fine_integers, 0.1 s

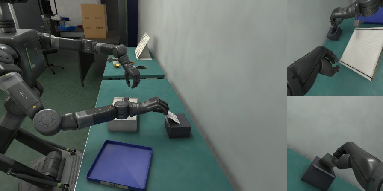R 726 -303 138, 80 -1 -60, 60 -1 80, 0, tips 15 44 123, 20 54 126, 4 54 125, -12 49 120, -27 52 110. L 590 -37 163, -2 2 -100, -69 72 2, 12, tips 16 -34 123, 21 -62 125, 4 -62 125, -13 -60 122, -28 -62 109. Base. Camera 464 -977 616, 19 86 -48, 98 -20 3
72587,-30255,13843,16805,16512,8244,0,1485,4386,12323,2025,5437,12550,369,5429,12507,-1199,4896,12027,-2746,5199,10967,58960,-3673,16302,11631,-29104,-359,1227,1566,-3445,12332,2100,-6158,12486,399,-6186,12484,-1277,-5993,12194,-2790,-6191,10943,0,0,0

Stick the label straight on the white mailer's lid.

70352,-28866,17579,16539,15566,8548,0,1685,5585,11923,2020,4493,12198,407,4973,12295,-1200,5000,12029,-2746,5099,10967,59009,-3665,16261,11631,-29096,-360,698,1566,-4045,12132,2100,-5758,12386,399,-5886,12384,-1276,-5898,12190,-2782,-6101,10942,1,1,0
